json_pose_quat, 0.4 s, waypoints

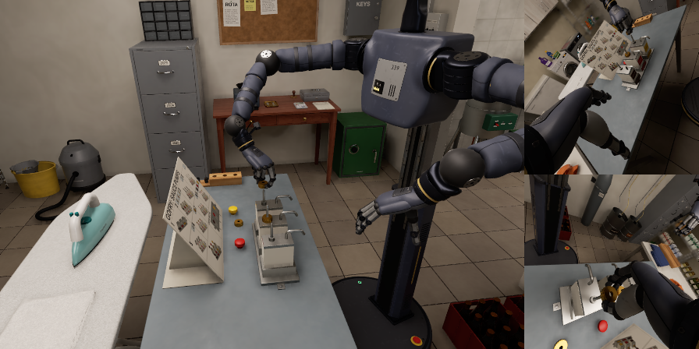R 498 -134 224, 0 0 -100, -50 87 0, 25, tips 15 26 124, 24 65 125, 6 67 125, -10 43 55, -22 42 51. L 419 381 327, 0 0 -100, -57 82 0, 96, tips 15 12 123, 21 -106 124, 4 -106 125, -13 -107 122, -28 -104 102. Base. Camera 934 838 807, -36 -81 -46, -91 41 -2
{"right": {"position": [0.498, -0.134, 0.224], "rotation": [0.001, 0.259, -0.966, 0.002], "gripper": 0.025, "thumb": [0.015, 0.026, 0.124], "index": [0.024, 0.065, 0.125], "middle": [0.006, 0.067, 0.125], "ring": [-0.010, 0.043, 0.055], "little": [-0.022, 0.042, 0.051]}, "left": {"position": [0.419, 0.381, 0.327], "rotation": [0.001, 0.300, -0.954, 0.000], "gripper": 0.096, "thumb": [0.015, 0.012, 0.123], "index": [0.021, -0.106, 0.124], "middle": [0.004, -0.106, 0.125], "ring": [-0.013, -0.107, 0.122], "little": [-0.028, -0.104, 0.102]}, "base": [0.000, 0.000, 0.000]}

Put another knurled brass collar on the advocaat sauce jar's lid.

{"right": {"position": [0.496, -0.137, 0.211], "rotation": [-0.003, 0.259, -0.966, -0.003], "gripper": 0.010, "thumb": [0.018, 0.055, 0.114], "index": [0.021, 0.050, 0.121], "middle": [0.005, 0.055, 0.120], "ring": [-0.011, 0.044, 0.055], "little": [-0.021, 0.041, 0.051]}}
